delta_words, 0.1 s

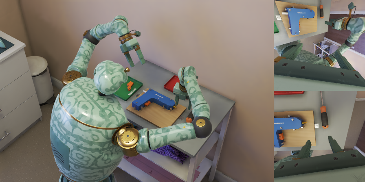R 234 1376 1294, -1 100 -1, 90 0 -43, 58. L -2 1193 1410, 41 75 -53, 45 -67 -59, 110. Base. Camera 1514, 0 70 71, 100 0 0

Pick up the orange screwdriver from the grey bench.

R right 11 down 4 away 10 cw 25 L right 0 B500500500
